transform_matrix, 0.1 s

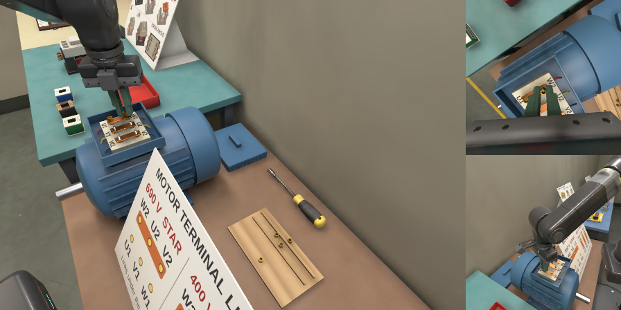R 478 262 258, 0 0 -100, 76 -65 0, 9. Base. Camera 270 -278 629, 52 49 -70, 69 -72 1
matrix: 0.650 0.760 0.003 0.478 0.760 -0.650 0.001 0.262 0.003 0.002 -1.000 0.258; gripper: 0.009
base: 0.000 0.000 0.000

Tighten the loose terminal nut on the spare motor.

matrix: 0.661 0.750 -0.001 0.478 0.750 -0.661 -0.001 0.262 -0.001 0.000 -1.000 0.258; gripper: 0.024
